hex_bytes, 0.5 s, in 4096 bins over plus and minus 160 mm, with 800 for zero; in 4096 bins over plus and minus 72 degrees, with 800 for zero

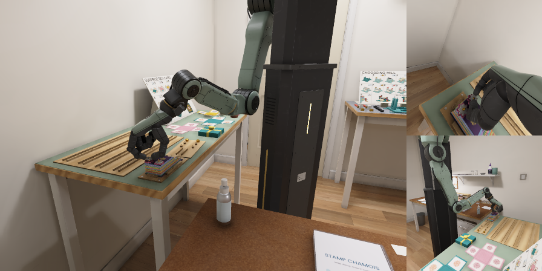R -175 289 679, -1 100 0, -100 -1 1, 6, tips 22 38 129, 24 71 130, 8 54 75, -14 52 67. Base. Camera 342, 0 30 95, 100 1 0

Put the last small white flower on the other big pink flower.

802801827800800800FBC7FA7CA81D7F481E817800800800800800800800800800
